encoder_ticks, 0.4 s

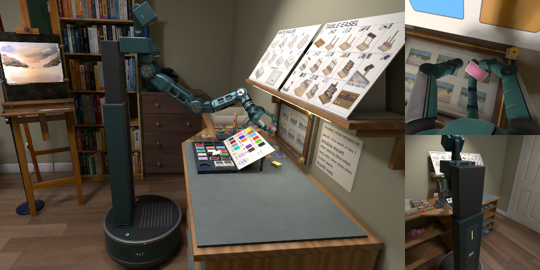R joints 16 50 66 -39 -78 -65, 741 -255 959, 75 -19 -63, 38 91 16, 34, tips 0 -29 152, 20 11 153, -20 12 154. Torso joints 595. Base. Camera 195 -1528 1361, 12 94 -32, 99 -12 3
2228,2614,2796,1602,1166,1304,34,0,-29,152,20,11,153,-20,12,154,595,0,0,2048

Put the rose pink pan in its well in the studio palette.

2261,2557,2974,1752,1006,1542,19,0,-29,153,11,7,150,-12,7,151,595,0,0,2048
